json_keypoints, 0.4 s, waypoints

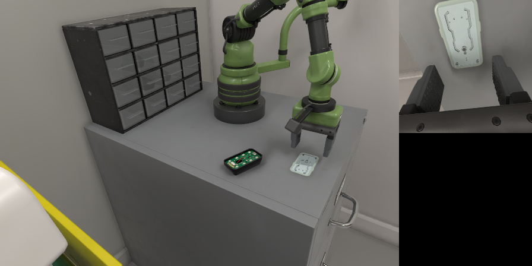R 321 27 42, 0 0 -100, -84 -54 0, 64. Camera 730 -386 404, -82 26 -50, 35 93 -8
{"arm": {"points": [321.1, 27.0, 162.2, 356.0, 50.0, 42.2, 285.4, 4.6, 42.3]}}

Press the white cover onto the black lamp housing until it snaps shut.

{"arm": {"points": [322.2, 24.3, 154.8, 357.4, 47.6, 34.9, 286.7, 2.1, 34.7]}}
